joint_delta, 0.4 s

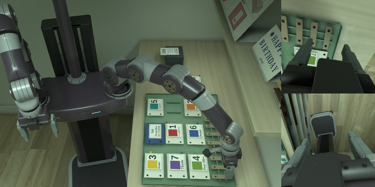R joints -14 -2 2 124 0 55 14, 327 -123 308, 0 0 -100, 0 -100 0, 94. L joints 41 60 9 57 -5 50 39, 469 569 92, 2 10 -99, 98 -22 0, 74. Torso joints 718. Base. Camera 1040 132 1122, -72 12 -69, 18 98 -3

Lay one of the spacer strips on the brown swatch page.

L498527514494498465500454 B500500500
